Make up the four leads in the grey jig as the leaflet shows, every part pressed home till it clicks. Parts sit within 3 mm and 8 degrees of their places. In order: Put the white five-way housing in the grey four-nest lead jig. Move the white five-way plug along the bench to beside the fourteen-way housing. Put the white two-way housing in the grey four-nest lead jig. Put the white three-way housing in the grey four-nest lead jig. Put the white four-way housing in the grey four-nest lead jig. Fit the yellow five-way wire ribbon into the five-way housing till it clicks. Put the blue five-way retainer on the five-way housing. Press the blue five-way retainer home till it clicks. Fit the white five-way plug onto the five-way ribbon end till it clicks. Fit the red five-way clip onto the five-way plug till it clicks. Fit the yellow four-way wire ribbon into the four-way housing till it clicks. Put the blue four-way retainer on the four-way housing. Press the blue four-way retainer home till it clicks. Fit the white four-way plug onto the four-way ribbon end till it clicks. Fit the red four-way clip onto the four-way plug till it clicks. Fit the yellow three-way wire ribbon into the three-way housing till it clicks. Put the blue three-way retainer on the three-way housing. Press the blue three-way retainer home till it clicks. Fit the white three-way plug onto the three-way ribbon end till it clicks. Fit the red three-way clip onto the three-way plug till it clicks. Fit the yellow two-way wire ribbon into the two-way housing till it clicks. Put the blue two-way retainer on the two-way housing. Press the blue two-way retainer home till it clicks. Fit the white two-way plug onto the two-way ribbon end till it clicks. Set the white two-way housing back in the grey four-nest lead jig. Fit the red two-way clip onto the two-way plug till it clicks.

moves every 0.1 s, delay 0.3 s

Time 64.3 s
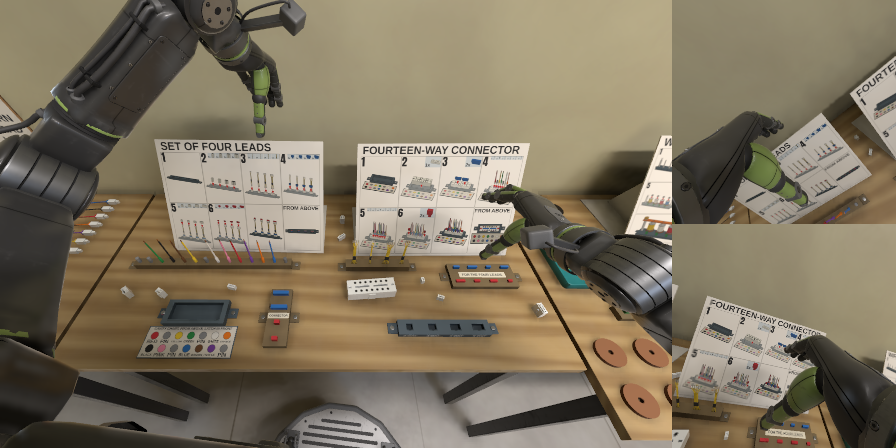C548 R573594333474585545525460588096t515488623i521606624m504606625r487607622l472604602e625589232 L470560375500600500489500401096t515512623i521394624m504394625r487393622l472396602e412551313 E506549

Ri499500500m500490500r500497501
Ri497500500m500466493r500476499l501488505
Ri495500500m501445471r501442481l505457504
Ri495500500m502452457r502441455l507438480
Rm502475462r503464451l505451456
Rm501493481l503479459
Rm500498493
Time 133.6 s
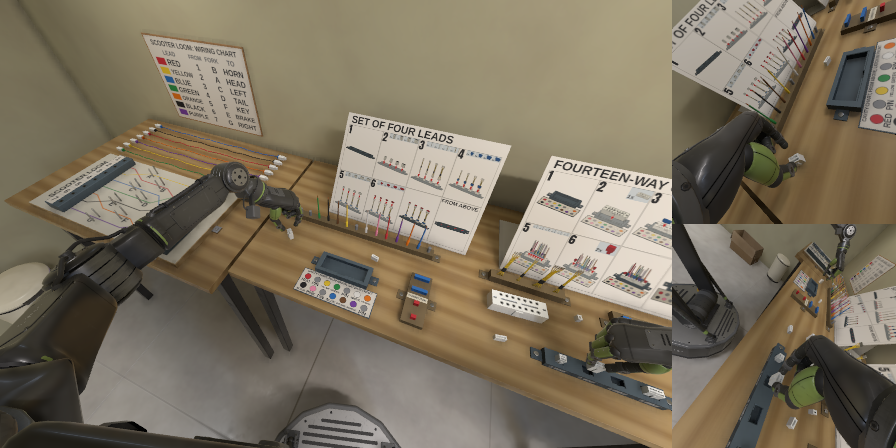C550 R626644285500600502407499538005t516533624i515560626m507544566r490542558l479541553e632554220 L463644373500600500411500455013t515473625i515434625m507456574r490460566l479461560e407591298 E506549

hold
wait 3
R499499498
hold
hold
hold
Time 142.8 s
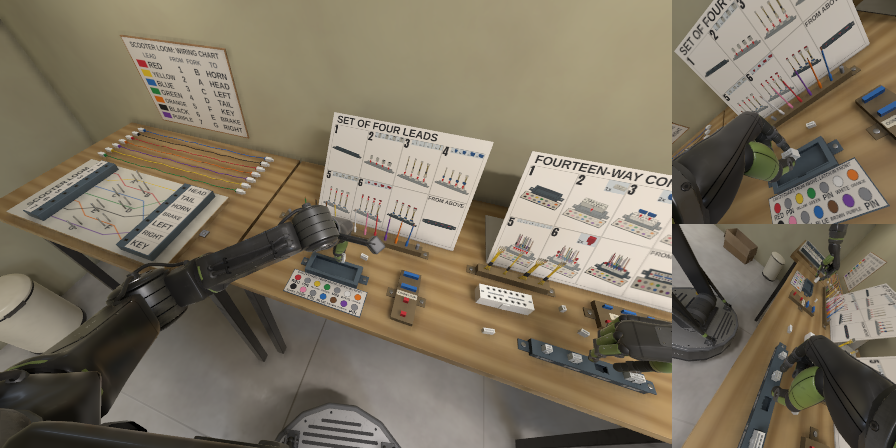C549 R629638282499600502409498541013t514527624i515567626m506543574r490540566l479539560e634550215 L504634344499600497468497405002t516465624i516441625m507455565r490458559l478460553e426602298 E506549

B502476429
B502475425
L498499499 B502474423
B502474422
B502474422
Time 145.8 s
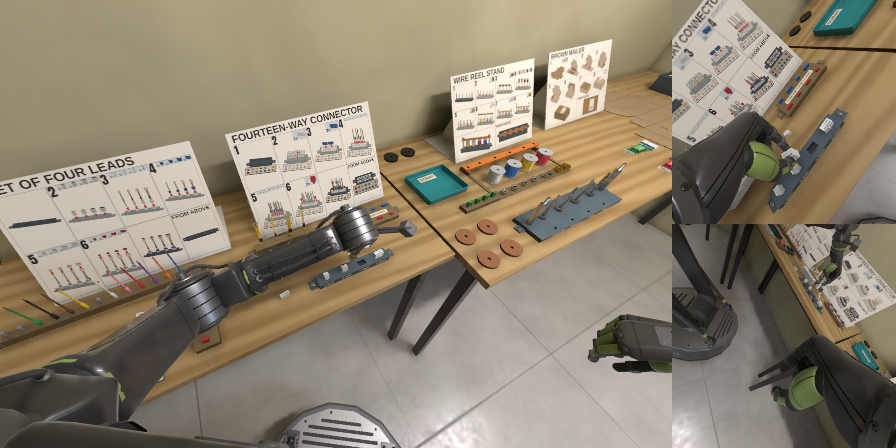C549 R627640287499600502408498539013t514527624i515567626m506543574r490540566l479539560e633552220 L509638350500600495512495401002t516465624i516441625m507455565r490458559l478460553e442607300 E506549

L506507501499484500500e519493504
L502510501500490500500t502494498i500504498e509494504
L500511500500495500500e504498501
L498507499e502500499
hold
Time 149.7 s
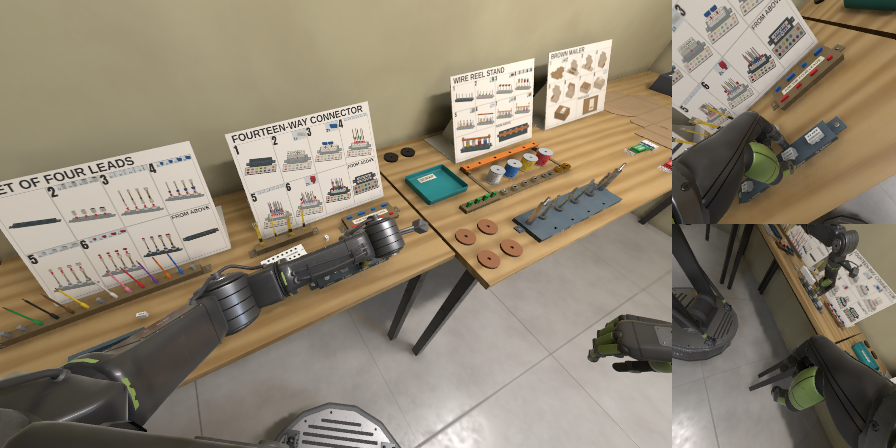C549 R627640287499600502408498539013t514527624i515567626m506543574r490540566l479539560e633551220 L515649352501600493538493408010t516470625i516436625m507455566r490458559l478460553e454606300 E506549

Lm500500502l501500502
Lm500500502r500500502
Lm500500502r500500502l500500501
R496498501500502500500t501497500i500502500 L499494499t500496499i501503499m500501502r500502503
R492498503499506501500 L499486499t500491498i501508498m500501500r500502501l500500499
R488499505497511501500 L492478503501499498500t500496499i500503499m500500501r500501502l501500500
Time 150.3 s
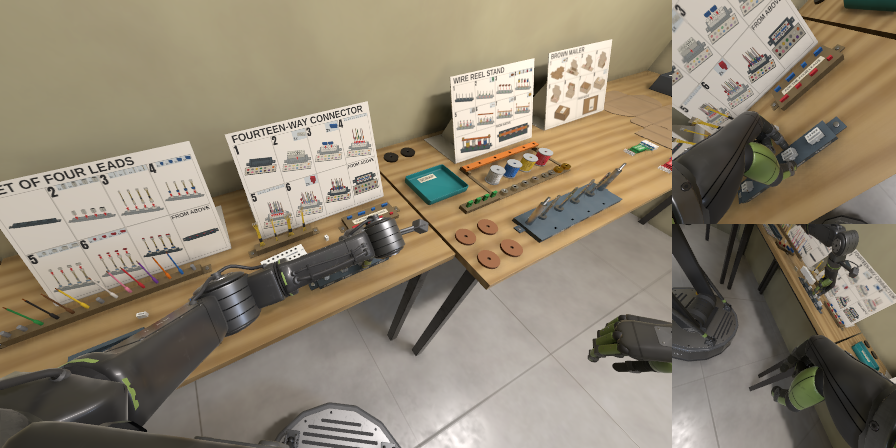C549 R627640287499600502408498539013t514527624i515567626m506543574r490540566l479539560e633551220 L515649352501600493538493408011t516471625i515436625m506456572r490458563l479461559e454606300 E506549

R485499507496515502500 L480474507502498497500t500493498i500506498m500500499r500500499l501500499
R482498508496516502500 L469474511503497496500t499504501i499495501m500500501r500500501l500500501e473494507
R482498508497517503500 L460477515503497496500t500499500i500501500m499500500r499500500l500500499
R482498509497517503500 L456479516503497496500t501494498i501506498m500500497r500499498l500500498
R482498508497517503500 L457479516504497496500t501489497i502511497r500500497
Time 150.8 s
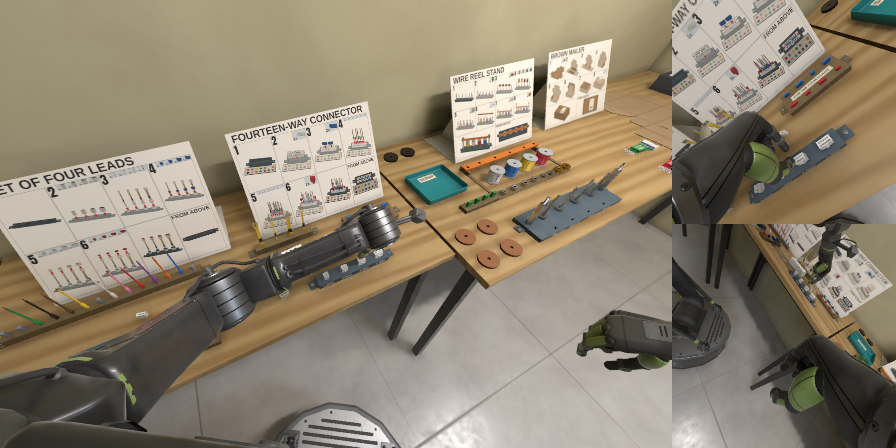C549 R622640290496600497417498555017t515524624i515569626m506543574r490540566l479539560e632551219 L510640354504600496539494408000t516464623i516442623m506456573r490460565l479461559e446604302 E506549

R482498508497517503500 L457478516504496496500t499505502i499495502m500500502r500500502l500500501
R483499508497517503500 L457477516504496496500t499509503m500500502r500500502e467491499
R483499508497517504500 L457476516504497496500m500500502r500500502e467489499
R483499508498517504500 L458476516504497496500m500500501r500500501
R482499508498517504500 L461480515503497496500
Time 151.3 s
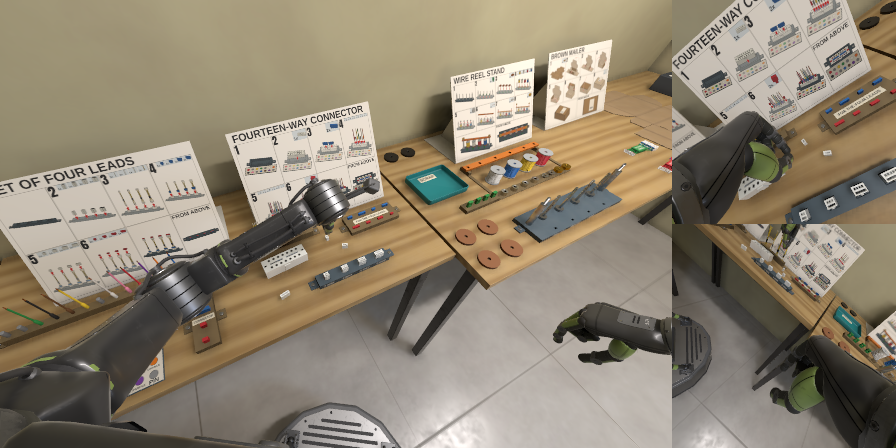C549 R613639294490599494436498577017t515524624i515569626m506543574r490540566l479539560e633550218 L490629362512599503544497410000t516460622i517445623m506457571r490460564l479461557e431603302 E506549

R482499508498517504500 L465488513503497497500
R483499508498517504500 L475499509503498498500
R483499508499517504500 L488509503502499499500
R484499507499517504500 L497511500
R485499506499515504500 L500506499
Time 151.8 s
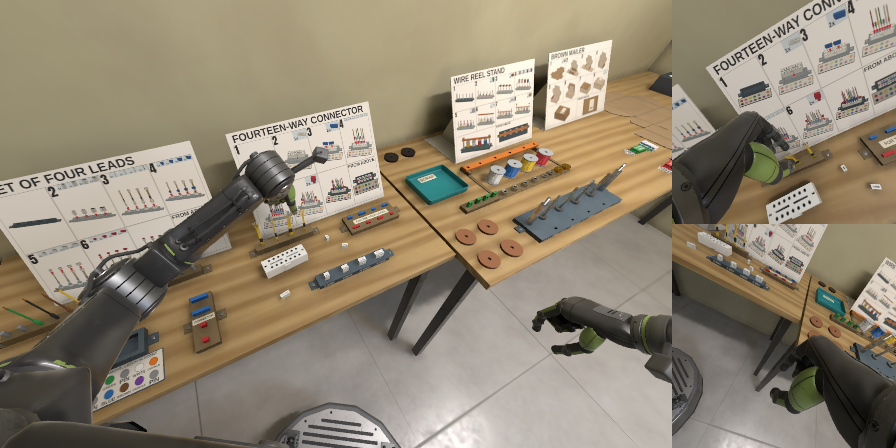C550 R602640296479598494468499595017t515524624i515569626m506543574r490540566l479539560e631551216 L466619370518598511549500413006t515468624i515438625m506456574r490460566l478461559e412599297 E506549

R487499505500513503500
R490498504500510502500
R494498502500506501500
R497499501
hold
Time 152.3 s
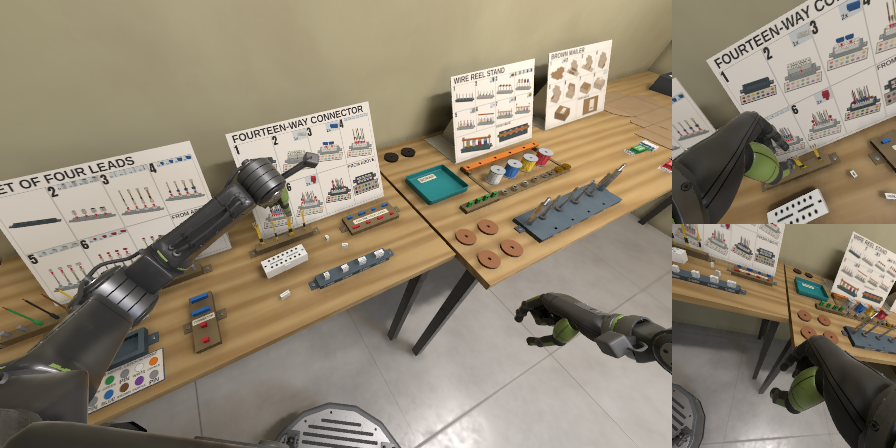C549 R596639303471596499492499600017t515524624i515569626m506543574r490540566l479539560e633550221 L466622372519598512550501413006t515468625i515438625m506456574r490460566l478461559e413600298 E506549

hold
hold
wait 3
L498503500
L499507501500499499500
L499510501
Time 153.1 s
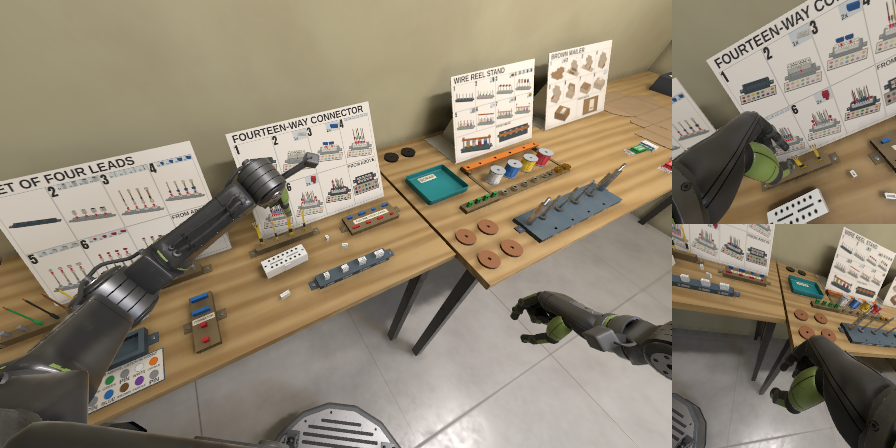C550 R593640301470595500498499600017t515524624i515569626m506543574r490540566l479539560e631552218 L465623370519598512549501413006t515468625i515438625m506456574r490460566l478461559e412601296 E506549

L499510500
L499510499
L499508499
L499504499
L499501499
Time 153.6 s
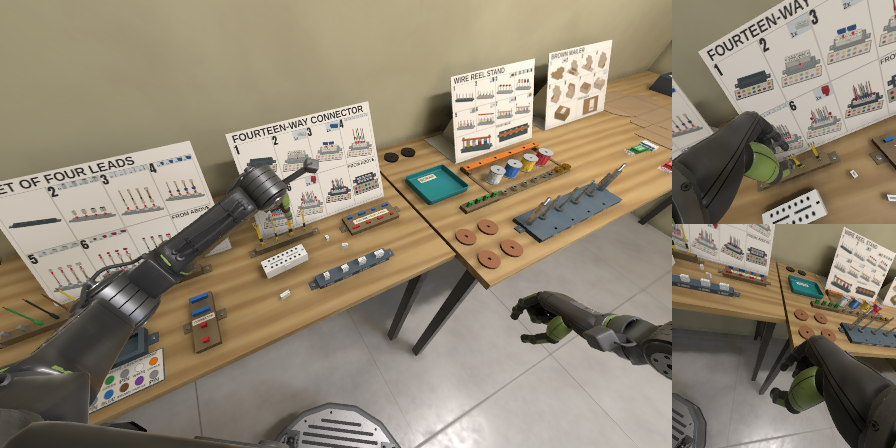C549 R594639304470595500497499600017t515524624i515569626m506543574r490540566l479539560e633551221 L466627373519597512551500414006t515468625i515438625m506456574r490460566l478461559e414601296 E506549

hold
hold
Lt500494500i501505500
hold
Lt500494500i500505500
Lt500495500i500505500
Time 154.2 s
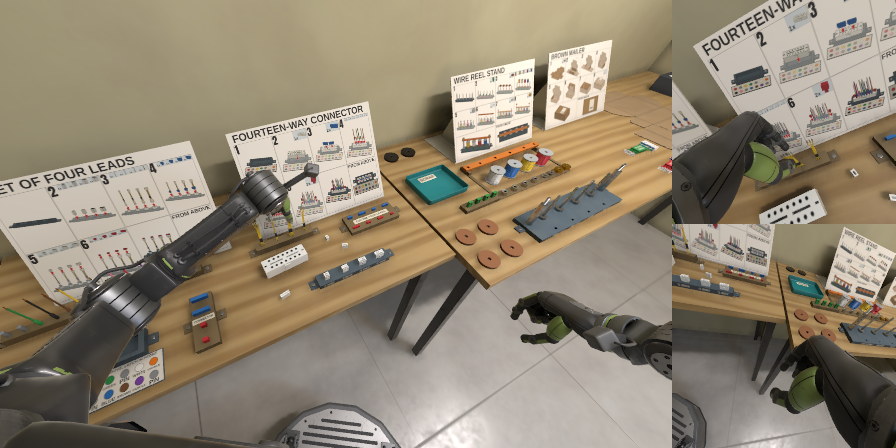C549 R594639304470595500497499600017t515524624i515569626m506543574r490540566l479539560e633551221 L466629373519597512551501414006t515468625i515438625m506456574r490460566l478461559e414602296 E506549

Lt500495500i500505500
Lt500495500i501505500
Lt500496499i501503499
Lt500494497i501506497m500500497r500500497l501500498
hold
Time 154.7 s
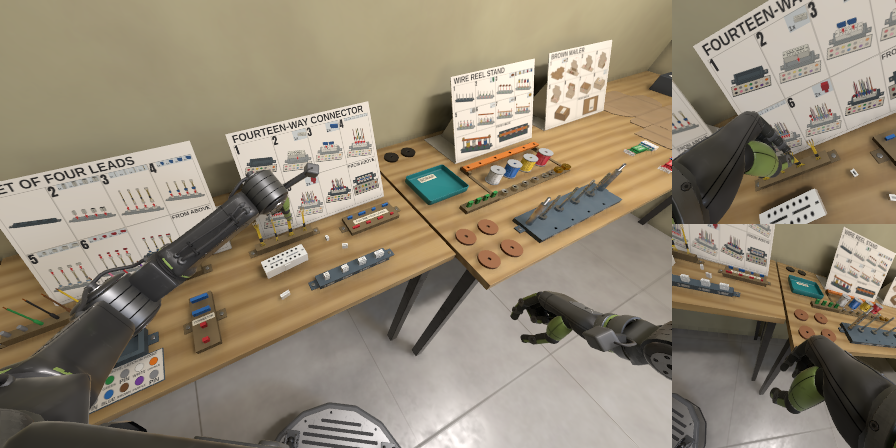C550 R593640301470595500498499600017t515524624i515569626m506543574r490540566l479539560e631552218 L465630371519597512550501413000t515460625i516445626m506457574r490460566l478461559e412603294 E506549

Lt501493498i501507498m500500497r500500497l501500497
Lm500500497r500500497
L499498499m500500497l500500498
L499493499
L499486499t501493498m500500497r500499498l500499498e498493505
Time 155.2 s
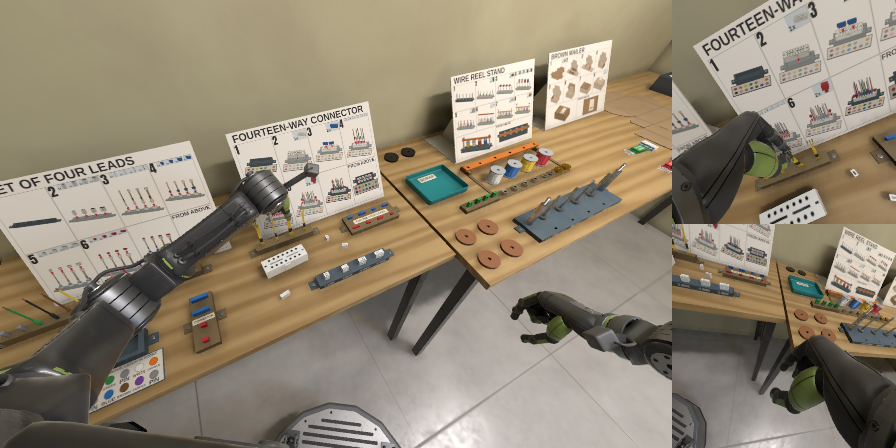C549 R594639304470595500497499600017t515524624i515569626m506543574r490540566l479539560e633551221 L466629373519597512551501414000t515459624i516446626m506456571r490460563l479461556e414602296 E506549

L499483499
L501482499
L514483496t502494498i501506498r500499499
L530485492t501495498i500505498m500500501r500499500
L542490489l500500501
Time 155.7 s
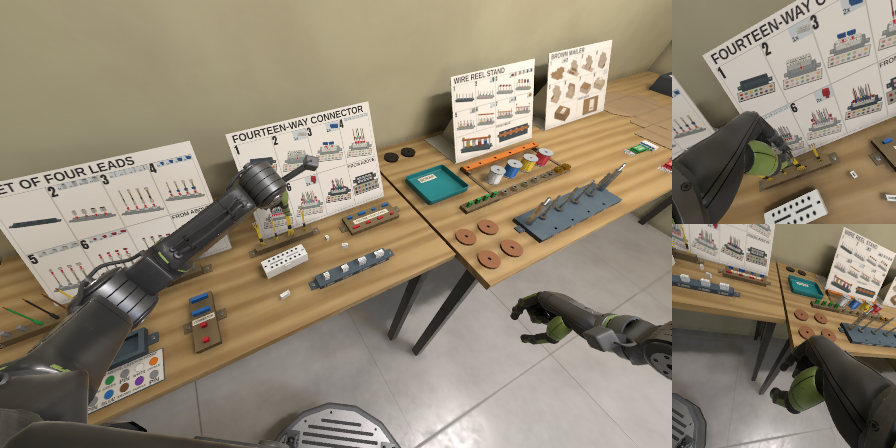C549 R594639304470595500497499600017t515524624i515569626m506543574r490540566l479539560e633551221 L466623373519597512551501414000t515458625i517446626m506456566r490459560l479460554e413600297 E506549

L548495487
L550497486m500500501e538500512
L549496486e540497511
L549495486e542497509
L549494486e544496507
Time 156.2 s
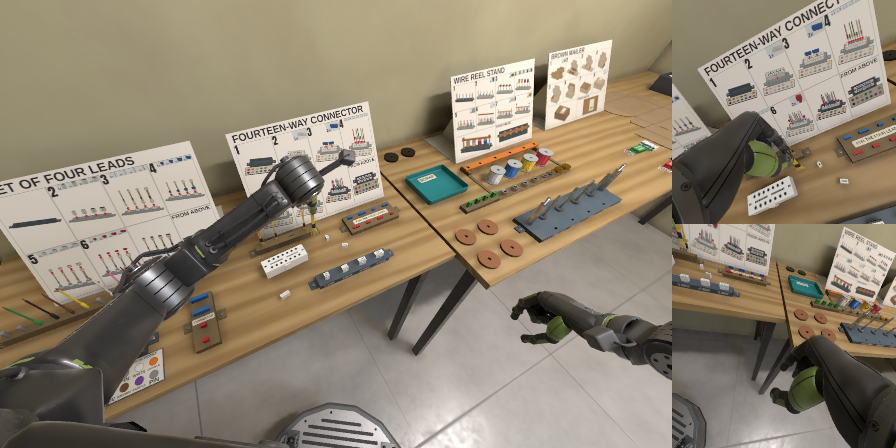C549 R594639304470595500497499600017t515524624i515569626m506543574r490540566l479539560e633551221 L486618368519597512551500414000t515459624i516446626m506456567r490458560l478460554e426600303 E506549

L549493487e545494505
L549493487500499500500e545491502
L544499488e539490501
L536504490e527488503
L519511493e511491504
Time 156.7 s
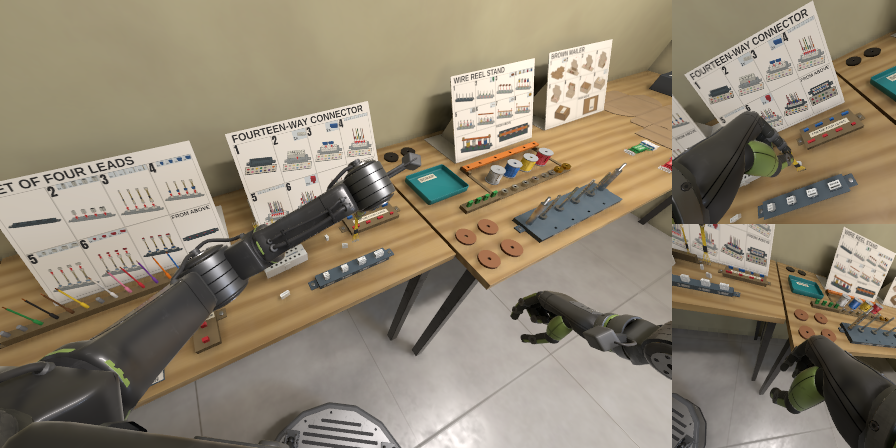C549 R594639304470595500497499600017t515524624i515569626m506543574r490540566l479539560e633551221 L514616361519597512551500414000t515459624i516446626m506456568r490458560l478460555e449598307 E506549

L505514497t502494498i501506498e499495503
L498510500i501507498m500500499e497498502
Ll501500499
hold
hold
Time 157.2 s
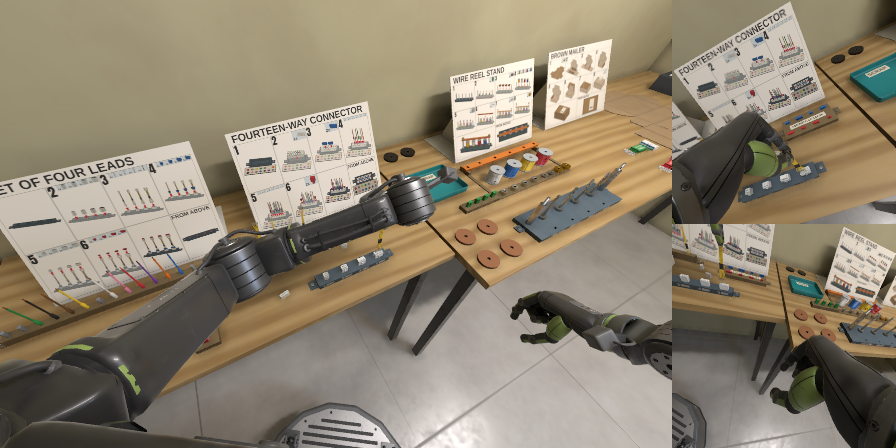C549 R594639304470595500497499600017t515524624i515569626m506543574r490540566l479539560e633551221 L526621358519598512552500414000t515459624i516446626m506456568r490458560l478460555e459594309 E506549

hold
hold
hold
hold
L499501498502501501500
L500503498504501502500e499497502
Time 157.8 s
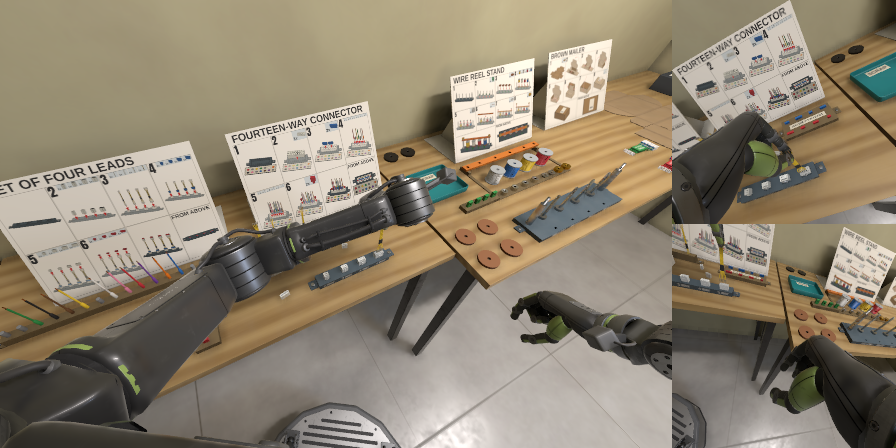C549 R594639304470595500497499600017t515524624i515569626m506543574r490540566l479539560e633551221 L527621358519597512552500414000t516459624i516446626m506456567r490458560l479460554e459593309 E506549

L500503499504501502500
L499501499503501501500e499495503
L499501499e499496502
L499499499501500500500
hold
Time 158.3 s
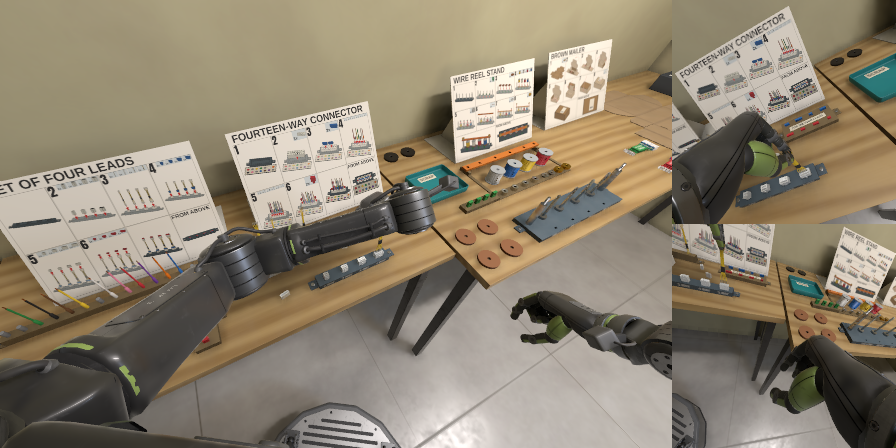C549 R594639304470595500497499600017t515524624i515569626m506543574r490540566l479539560e633551221 L527622358517597516550505414000t516459624i516447626m506456567r490458560l479460554e459593309 E506549

hold
hold
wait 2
L499499500500499500500
L499500501
L499499500500499500500
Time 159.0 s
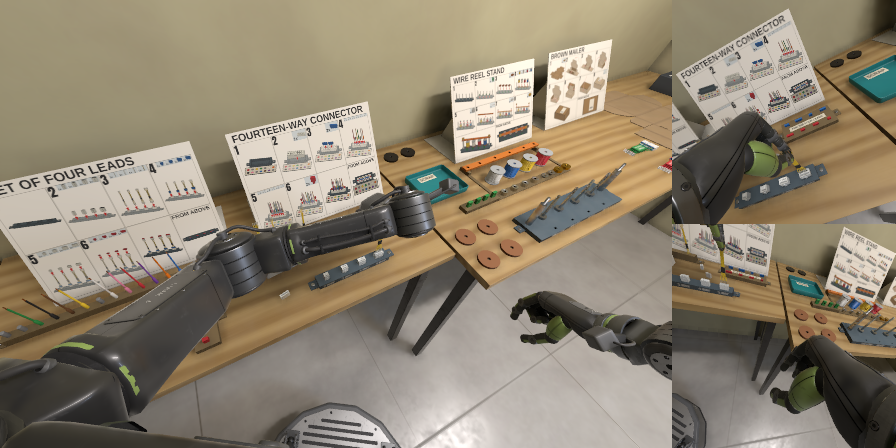C549 R594639304470595500497499600017t515524624i515569626m506543574r490540566l479539560e633551221 L527623358517597517550507414000t516459624i516447626m506456567r490458560l479460554e458592310 E506549

L499499499
hold
hold
hold
hold
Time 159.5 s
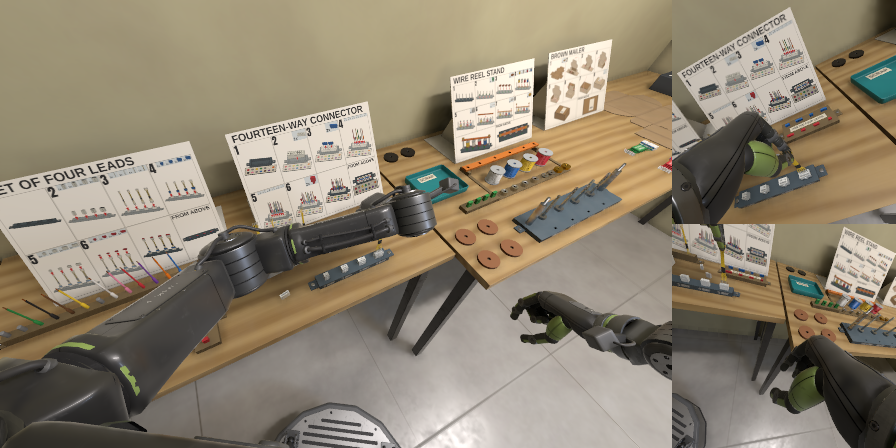C549 R594639304470595500497499600017t515524624i515569626m506543574r490540566l479539560e633551221 L527623358516597517551507414000t516459624i516447626m506456567r490458560l479460554e459592310 E506549

hold
Lt500494499i501506498
L499499499t500495499
L499500499i501505499m500500501l500500501
L499502499r500501501
L499503499
L499504499t501496499m500500501l500500501
L499504499i500504498r500500501
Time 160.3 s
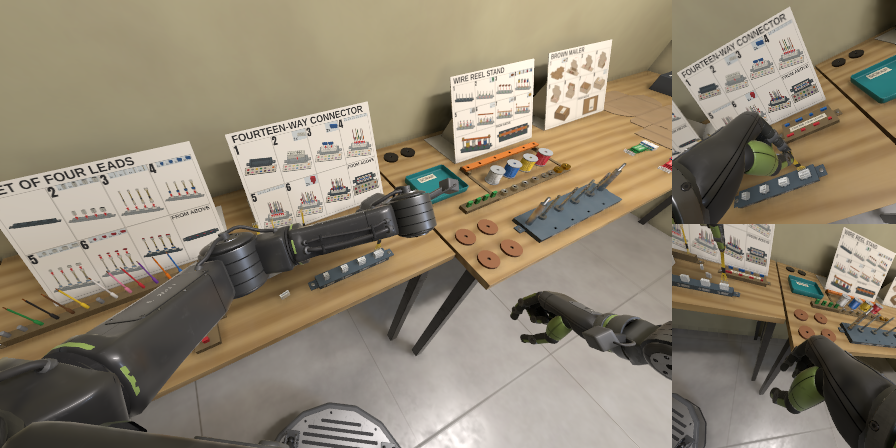C549 R594639304470595500497499600017t515524624i515569626m506543574r490540566l479539560e633551221 L527623358516597517551507414000t515459625i516446626m506456567r490458560l479460554e459592310 E506549

L499504499m500500501
Lm500500501
hold
Lm500500501l500500501
hold
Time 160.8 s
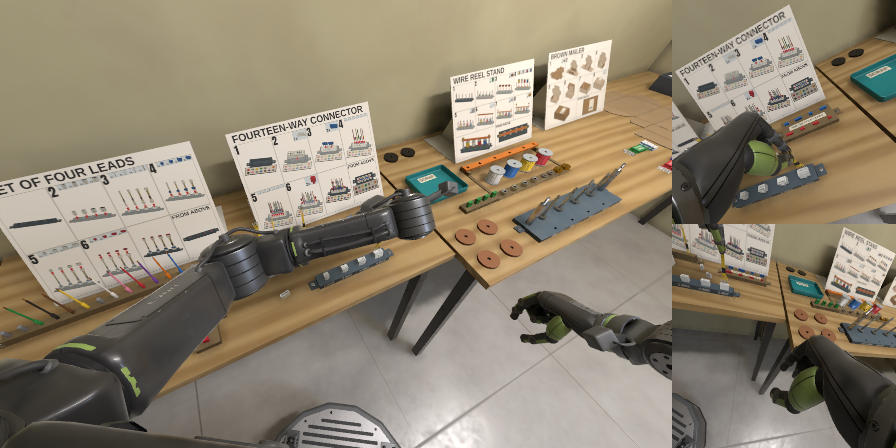C549 R594639304470595500497499600017t515524624i515569626m506543574r490540566l479539560e633551221 L527625359516597517551507414000t515459625i516447626m506456569r490459561l478460555e459593309 E506549

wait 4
L499498500
L499495500
L499495499
hold
hold
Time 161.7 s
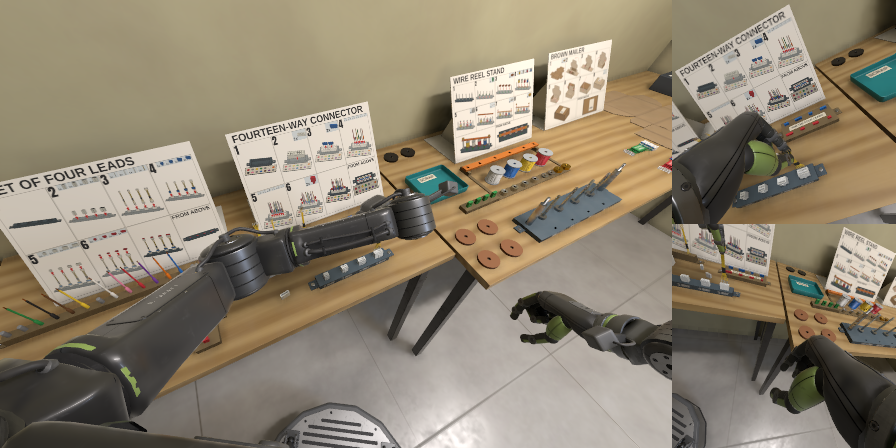C549 R594639304470595500497499600017t515524624i515569626m506543574r490540566l479539560e633551221 L527624359516597517551507414000t515459625i516446626m506456570r490459562l478460556e459593309 E506549

hold
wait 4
L499499499499499499500e501496502
L499499499498498499500e501493504
L499498499498498499500e501493504
L499499498498499499500e501495503
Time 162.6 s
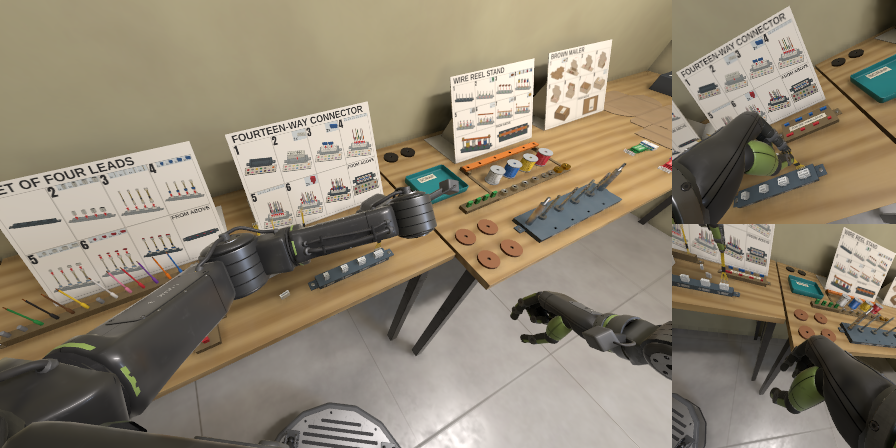C549 R594639304470595500497499600017t515524624i515569626m506543574r490540566l479539560e633551221 L527624358516597517551507414000t515459625i516446626m506456570r490459562l478460556e459592309 E506549

hold
hold
hold
hold
hold
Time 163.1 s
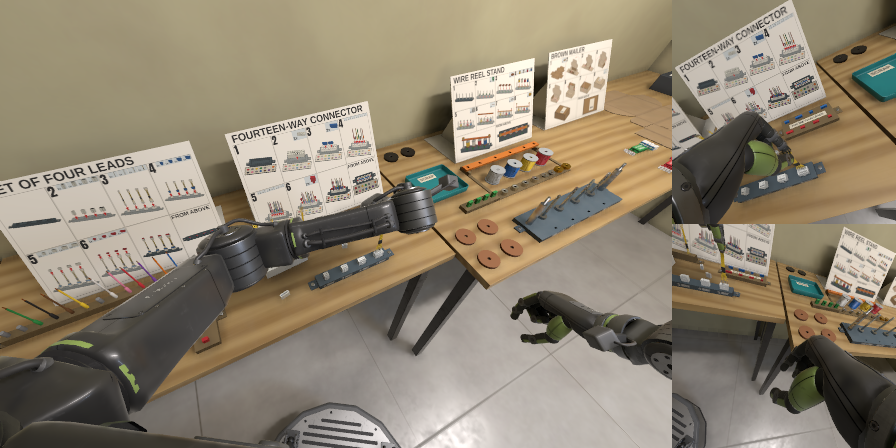C549 R594639304470595500497499600017t515524624i515569626m506543574r490540566l479539560e633551221 L527623358518597515553503415000t515459625i516446626m506456570r490459562l478460556e459589311 E506549

L498500499500499500500
hold
L499501499500499500500
L499501499
L499502499
L499503499
L499503499
L499502499
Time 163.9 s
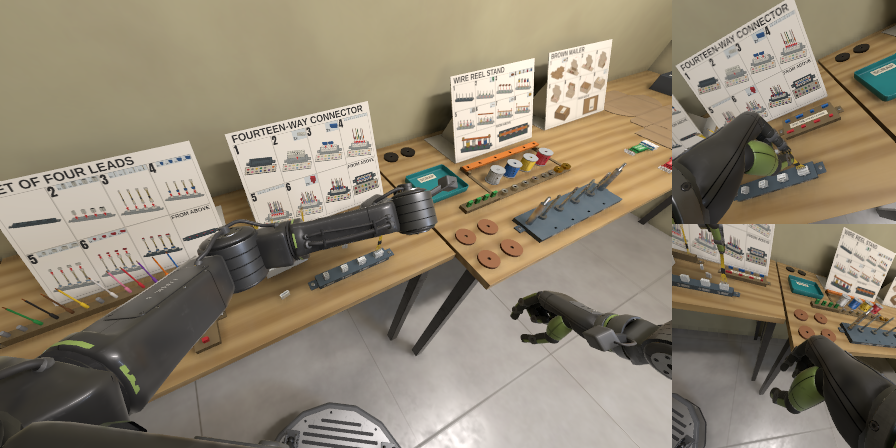C549 R594639304470595500497499600017t515524624i515569626m506543574r490540566l479539560e633551221 L527624358517597515555503416000t515459625i516446626m506456570r490459562l478460556e459590311 E506549

hold
hold
hold
hold
hold
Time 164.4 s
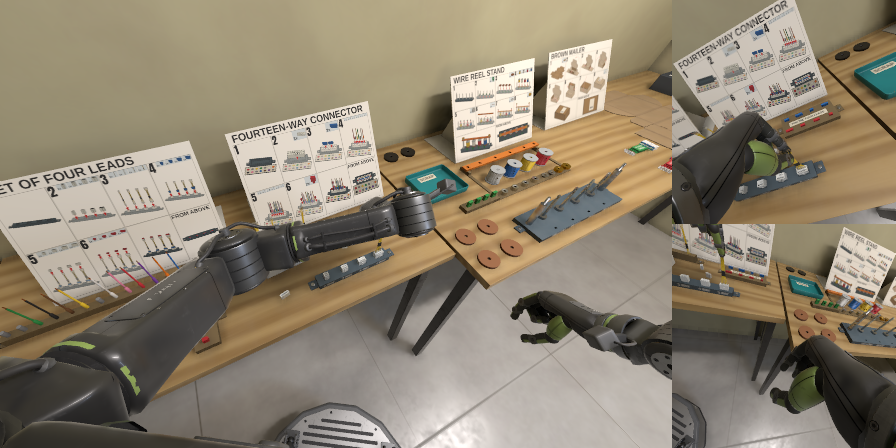C549 R594639304470595500497499600017t515524624i515569626m506543574r490540566l479539560e633551221 L527626358517597515555503416000t515459625i516446626m506456570r490459562l478460556e459591310 E506549

hold
Lt501497499i500502500
Lt499500500i500501500
Lt500502500i500498500
Lt500505500i500496499
Lt500509499i499491499m500500501r500500501l500500501
Lt500507500i499494500m500500502r500500502
Lm500500502r500501503l500500502
Lm500500502r500500502
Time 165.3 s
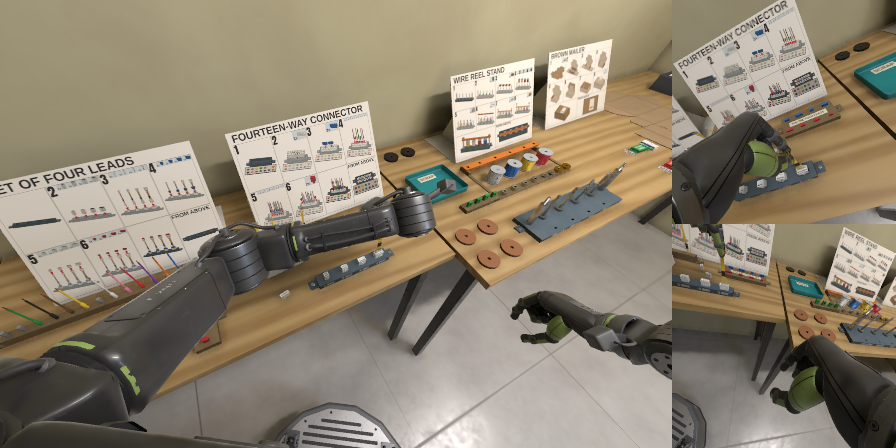C549 R594639304470595500497499600017t515524624i515569626m506543574r490540566l479539560e633551221 L527626358517597515554503416000t515462625i516445626m506456570r490459562l478460556e459591310 E506549

Lm500500502r500500502
Lt500499500m500500502l501501501
Ll501501501
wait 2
L498508499500501500500
L498516499
L497521500499501499500
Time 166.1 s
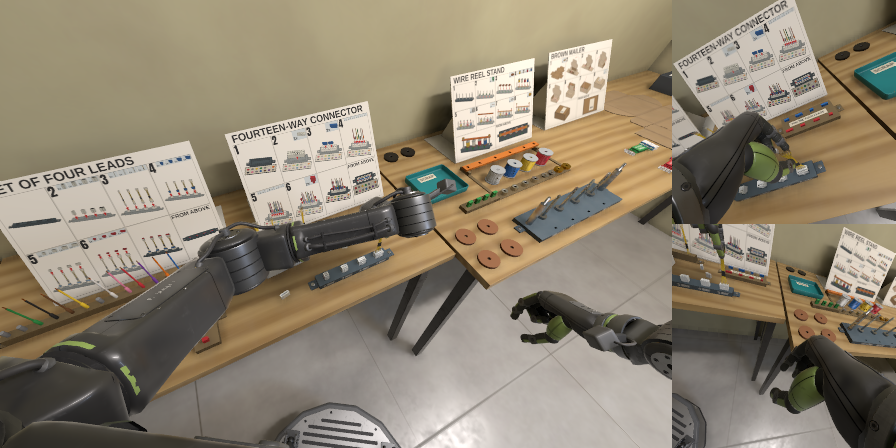C549 R594639304470595500497499600017t515524624i515569626m506543574r490540566l479539560e633551221 L527626358517597515555503416005t515468625i515438626m506456574r490459566l479461559e459591310 E506549

L498521500499502499500
L497519500499502499500
L497514500
L498507499
hold
